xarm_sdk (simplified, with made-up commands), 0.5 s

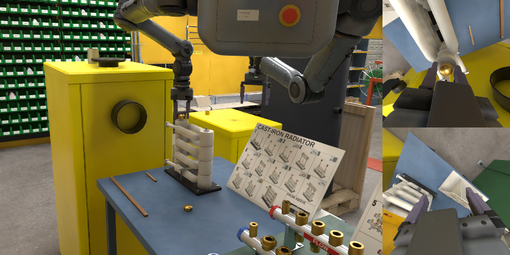R 535 6 347, 0 0 -100, 0 -100 0, 94. L 493 317 273, 0 0 -100, -13 99 0, 42. Base. Camera -940 15 608, 95 17 -26, 18 -98 3
right.set_servo_cartesian([534.6, 6.4, 347.4, -180.0, 0.0, 0.0])
right.set_gripper_position(850)
left.set_servo_cartesian([493.1, 317.2, 272.8, -179.9, 0.2, -172.3])
left.set_gripper_position(384)
base.move(0.0, 0.0, 0.0)

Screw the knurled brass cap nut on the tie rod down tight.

right.set_servo_cartesian([534.6, 6.2, 347.6, -180.0, 0.0, 0.0])
left.set_servo_cartesian([493.4, 316.8, 272.9, -179.9, -0.2, -113.0])
